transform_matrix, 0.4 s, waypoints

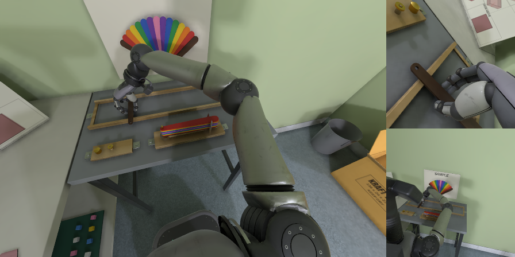R 553 68 22, 0 0 -100, 11 99 0, 21, tips 13 23 105, 20 56 105, 5 56 105, -8 34 56. Base. Camera 122 -27 388, 58 -21 -79, -34 -94 0
matrix: -0.994 0.109 0.000 0.553 0.109 0.994 0.000 0.068 0.000 0.000 -1.000 0.022; gripper: 0.021; thumb: 0.013 0.023 0.105; index: 0.020 0.056 0.105; middle: 0.005 0.056 0.105; ring: -0.008 0.034 0.056
base: 0.000 0.000 0.000

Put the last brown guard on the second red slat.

matrix: -0.994 0.110 0.000 0.552 0.110 0.994 0.000 0.067 0.000 0.000 -1.000 0.020; gripper: 0.001; thumb: 0.014 0.034 0.102; index: 0.019 0.051 0.104; middle: 0.005 0.050 0.103; ring: -0.008 0.034 0.054
